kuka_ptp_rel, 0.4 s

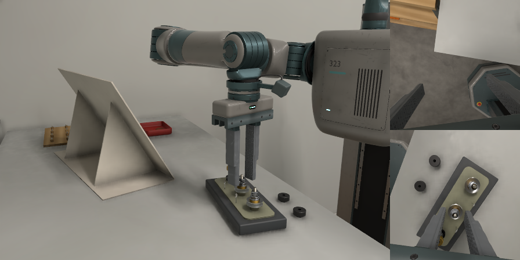R joints 98 18 -91 104 -82 89 -3, 541 -4 70, 0 0 -100, 100 -1 0, 39. L joints -15 129 23 122 124 -74 40, 446 372 197, 0 0 -100, 0 -100 0, 128. Torso joints 556. Base. Camera 1051 489 361, -60 -76 -26, -79 62 -1

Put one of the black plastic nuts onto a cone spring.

R: PTP_REL {A1 1.50, A2 -4.75, A3 1.35, A4 -0.42, A5 1.86, A6 0.63, A7 4.50}
R: GRIP(35.7)
L: PTP_REL {A1 -0.02, A2 -0.03, A3 -0.02, A4 -0.05, A5 -0.01, A6 -0.02, A7 -0.06}
